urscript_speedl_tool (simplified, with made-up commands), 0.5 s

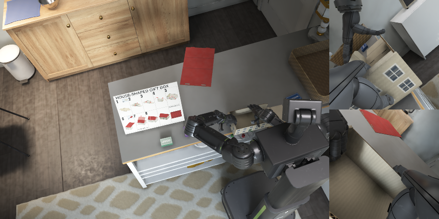R 382 1706 897, 0 100 -3, -23 3 97, 81, tips 12 -32 89, 24 121 80, 4 129 85, -15 122 81, -32 104 71. L 239 1738 867, 11 99 3, -96 11 -26, 4, tips 13 -29 104, 18 -45 104, 3 -46 104, -11 -48 101, -22 -50 92. Base. Camera 2518, -10 86 50, 99 12 0

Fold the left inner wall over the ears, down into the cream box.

right: speedl(in_tool([0.000, 0.000, 0.000, 0.00, 0.00, 0.00]), a=5)
right: rq_move(0)
right: set_thumb([0.000, 0.000, 0.000])
right: set_index([0.000, 0.000, 0.000])
right: set_middle([0.000, 0.000, 0.000])
right: set_ring([0.000, 0.000, 0.000])
right: set_little([0.000, 0.000, 0.000])
left: speedl(in_tool([-0.001, 0.002, 0.032, -0.17, 0.00, 0.00]), a=5)
left: rq_move(255)
left: set_thumb([0.000, 0.000, 0.000])
left: set_index([0.000, 0.000, 0.000])
left: set_middle([0.000, 0.000, 0.000])
left: set_ring([0.000, 0.000, 0.000])
left: set_little([0.000, 0.000, 0.000])
set_base([0.000, 0.000, 0.000])
